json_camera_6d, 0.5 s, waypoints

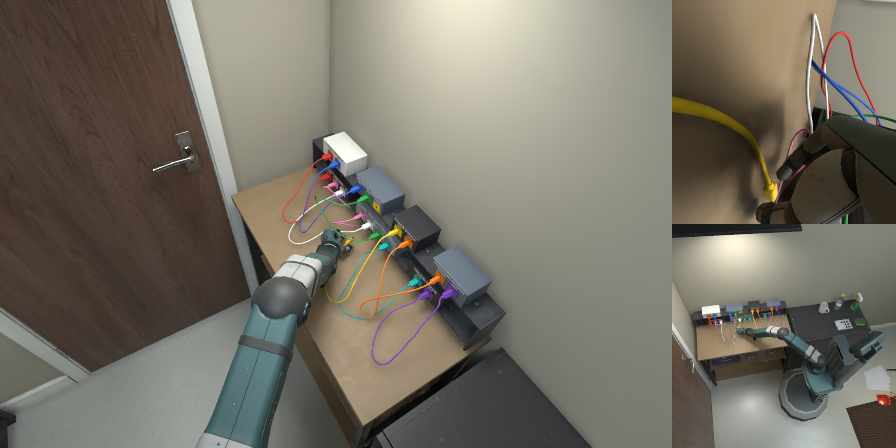R 34 58 1216, 67 5 74, -54 -65 54, 17, tips 15 25 125, 15 69 125, 6 44 74. Base. Camera 977, 3 -65 -76
{"arm": {"position": [0.034, 0.058, 1.216], "rotation": [-0.503, 0.760, 0.412, -0.542, -0.648, 0.535], "gripper": 0.017, "thumb": [0.015, 0.025, 0.125], "index": [0.015, 0.069, 0.125], "middle": [0.006, 0.044, 0.074]}, "base": [0.000, 0.000, 0.000]}

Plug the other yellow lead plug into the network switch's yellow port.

{"arm": {"position": [0.037, 0.058, 1.220], "rotation": [-0.503, 0.759, 0.413, -0.542, -0.649, 0.534], "gripper": 0.010, "thumb": [0.015, 0.031, 0.125], "index": [0.015, 0.065, 0.125], "middle": [0.006, 0.044, 0.073]}, "base": [0.000, 0.000, 0.000]}
